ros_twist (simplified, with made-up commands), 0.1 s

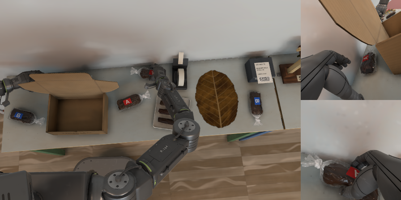R 601 -301 18, 21 40 -89, 98 -15 15, 35, tips 13 15 105, 18 62 105, 3 63 105, -11 59 103, -23 61 92. L 536 237 77, 12 -44 -89, -51 74 -43, 81, tips 13 10 103, 18 -89 104, 3 -90 105, -11 -90 102, -24 -88 86. Base. Camera 131 -302 1231, 26 1 -96, -2 -100 -1

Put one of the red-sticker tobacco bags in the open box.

right_twist: {linear: {x: 0.000, y: 0.000, z: 0.000}, angular: {x: 0.00, y: 0.00, z: 0.00}}
right_gripper: {position: 0.008}
right_thumb: {thumb_x: 0.000, thumb_y: 0.000, thumb_z: 0.000}
right_index: {index_x: 0.000, index_y: 0.000, index_z: 0.000}
right_middle: {middle_x: 0.000, middle_y: 0.000, middle_z: 0.000}
right_ring: {ring_x: 0.000, ring_y: 0.000, ring_z: 0.000}
right_little: {little_x: 0.000, little_y: 0.000, little_z: 0.000}
left_twist: {linear: {x: 0.000, y: 0.000, z: 0.000}, angular: {x: 0.00, y: 0.00, z: 0.00}}
left_gripper: {position: 0.081}
left_thumb: {thumb_x: 0.000, thumb_y: 0.000, thumb_z: 0.000}
left_index: {index_x: 0.000, index_y: 0.000, index_z: 0.000}
left_middle: {middle_x: 0.000, middle_y: 0.000, middle_z: 0.000}
left_ring: {ring_x: 0.000, ring_y: 0.000, ring_z: 0.000}
left_little: {little_x: 0.000, little_y: 0.000, little_z: 0.000}
cmd_vel: {linear: {x: 0.000, y: 0.000}, angular: {z: 0.00}}
